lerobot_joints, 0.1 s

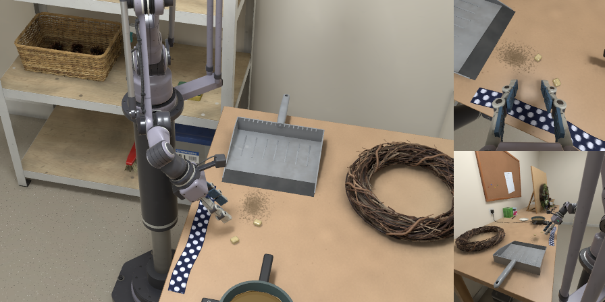R joints 25 31 158 36 90 89, 392 -28 49, 25 54 -81, 91 -40 1, 47. Camera 1286 -641 1231, -60 42 -68, 55 83 3
{"j1.pos": 25.0, "j2.pos": 31.0, "j3.pos": 158.2, "j4.pos": 36.3, "j5.pos": 90.2, "j6.pos": 88.7, "grip.pos": 44}

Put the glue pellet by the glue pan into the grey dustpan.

{"j1.pos": 24.9, "j2.pos": 31.2, "j3.pos": 157.3, "j4.pos": 36.3, "j5.pos": 90.1, "j6.pos": 88.9, "grip.pos": 44}
